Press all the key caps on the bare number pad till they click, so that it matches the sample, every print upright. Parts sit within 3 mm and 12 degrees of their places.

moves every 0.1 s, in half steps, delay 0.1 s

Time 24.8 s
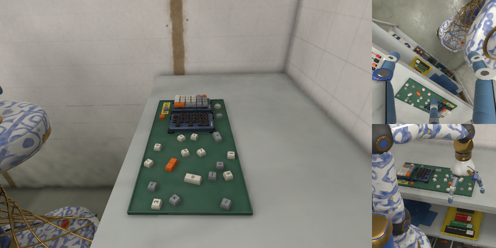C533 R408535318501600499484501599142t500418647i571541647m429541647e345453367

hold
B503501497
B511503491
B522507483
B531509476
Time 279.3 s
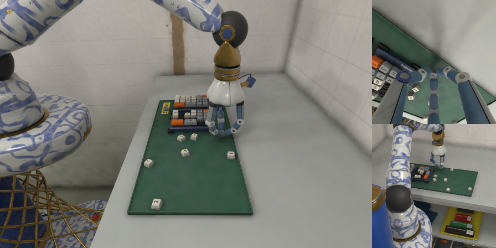C533 R524586375500600500512500401015t500485647i512507647m486508646e451492393

R497474503500486500500e493490504
R495482505500472502500
R491490506500454502500
R489496507500440500500
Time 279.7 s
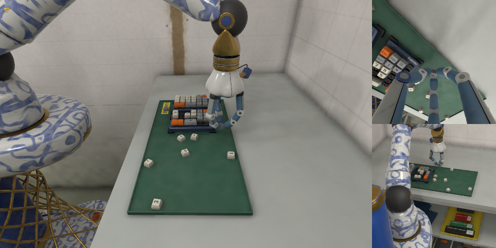C533 R523582376500600500533500406015t500485647i512507647m486508646e449490393

R486498512500428500500
R485500514500422502500
R484500512500420502500
R484500512500418502500
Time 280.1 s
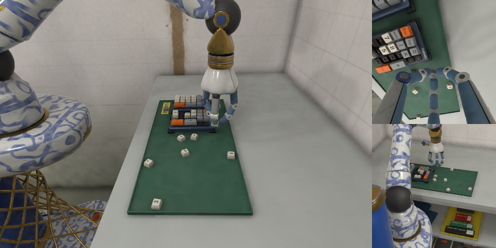C533 R520581378500600500580500439015t500485647i512507647m486508646e446485391

R482500512500418502500
R482500512500418502500
R485500514500418502500
R484500512500418502500
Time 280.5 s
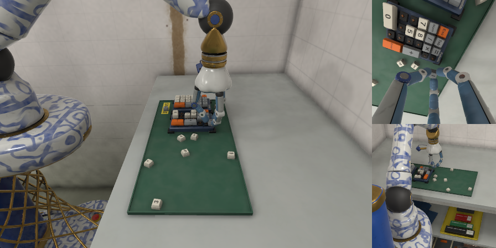C533 R516582381500600500600500497015t500485647i512507647m486508646e444482388

R484500512500416502500
R482500512500418502500
R485500514502418501500e492488492
R484500512502420501500e492490492
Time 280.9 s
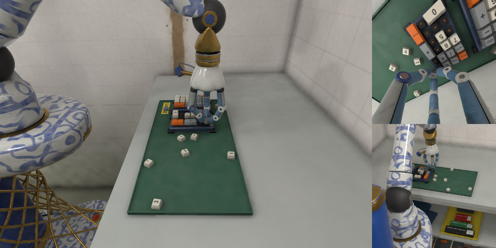C533 R513581384500600500582500557015t500485647i512507647m486508646e442479385

R485500514500422502500e493490487
R486500512500426502500
R490500509500440500500
R491500506500454500500
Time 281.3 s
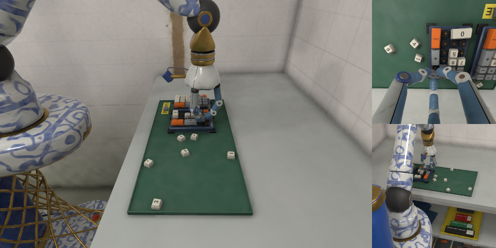C533 R510582386500600500541500591015t500485647i512507647m486508646e440477382

R493498506500472500500
R497500503500486500500
hold
hold
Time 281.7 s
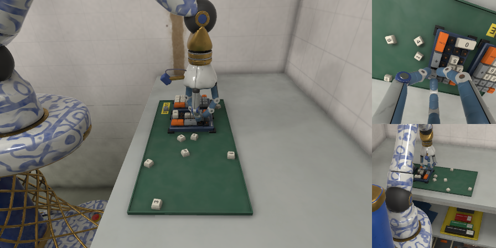C533 R509582387500600500527500596015t500485647i512507647m486508646e440476381

R500500498
hold
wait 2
R500502500500498500500
R501502498
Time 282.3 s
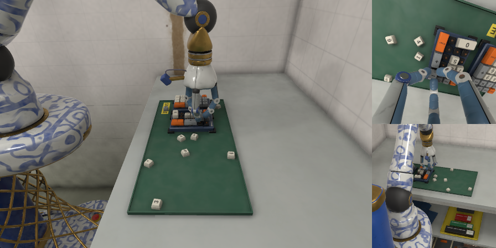C533 R509582387500600500527500596015t500485647i512507647m486508646e440477381

R501502498
R500504498
hold
hold
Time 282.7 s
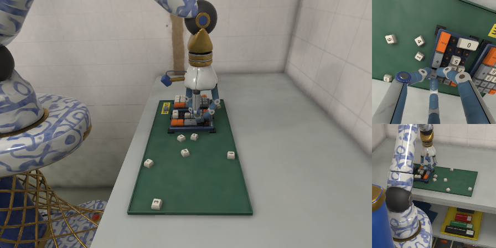C533 R509583387500600500526500596015t500485647i512507647m486508646e440477381

hold
R500498500t500502499i498499499m502499499
R500496500t500500501i499500500m501500500
R500494500t500499500i501500500m499500500
R500494500t500498500i501501500m498501500
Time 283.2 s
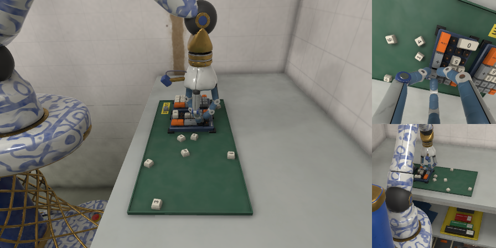C533 R509582387500600500526500596016t500484648i513508647m485508647e440477381

Rt500498499i502501499
Rt500497500i502501500m498502500
Ri503502500m499501500
Rt500498500
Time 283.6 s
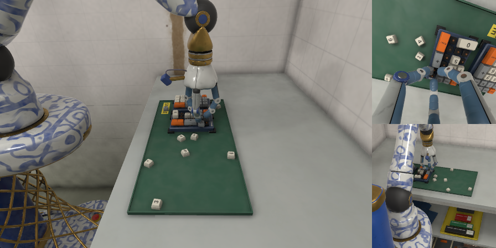C533 R509582387500600500526500596021t500481647i515509647m483510646e440476381

hold
hold
hold
hold
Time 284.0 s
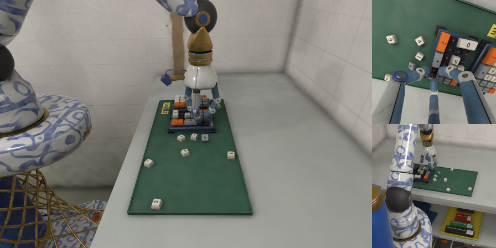C533 R509582387500600500526500596023t500480647i517510647m483510646e440476381

hold
hold
hold
hold
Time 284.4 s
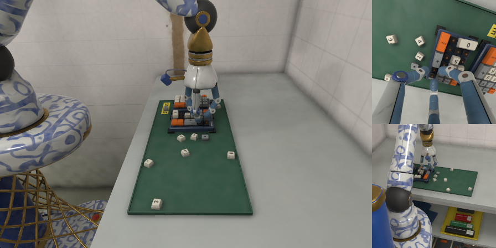C533 R509582387500600500526500596023t500480647i517510647m483510646e440476381

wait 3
R501500496500508500500t500495500i505503500m496503500
R502498489500520500500t500490500i509505500m491505500
R504498481500538500500
R508498471500556500500
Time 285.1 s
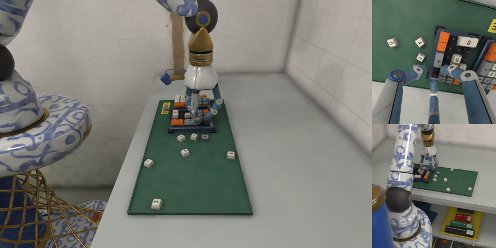C533 R510581384500600500542500591039t500472647i523514647m477513646e440477381

R510500463500570500500
R511500458500578498500m499501500
R508502463500566498500
R506504474500548500500
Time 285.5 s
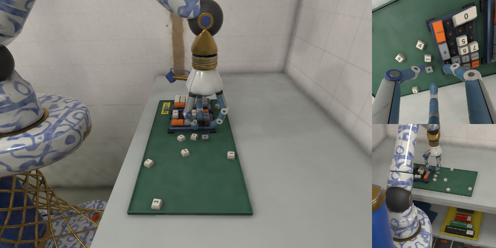C533 R512582376500600500582500557044t500470647i526515647m474515647e441478381

R505510485500530500500
R502516493500514500500
R500516498
R500512498
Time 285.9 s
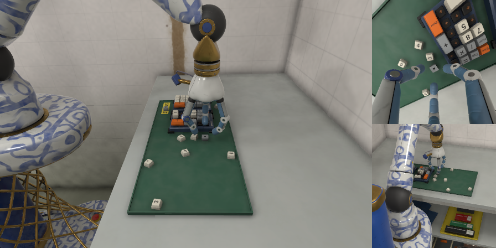C533 R512585374500600501590500544044t500470647i526515647m474515647e443480381

hold
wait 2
R500498500
R499498496
R500498492498498500500
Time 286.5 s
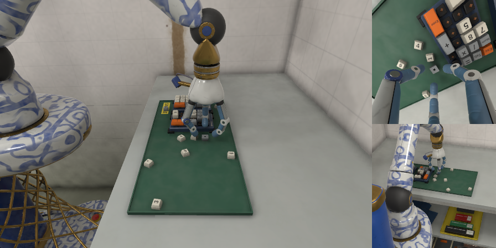C533 R512585374500600501589500545044t500470647i526515647m474515647e443480380

R500498490498496500500
R500500492
R499500494500498500500
hold
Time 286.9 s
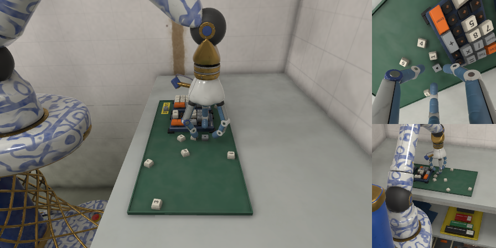C533 R512585372500600500588500547044t500470647i526515647m474515647e443480380

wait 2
R500502500
R500506500
R500510500
R500512500
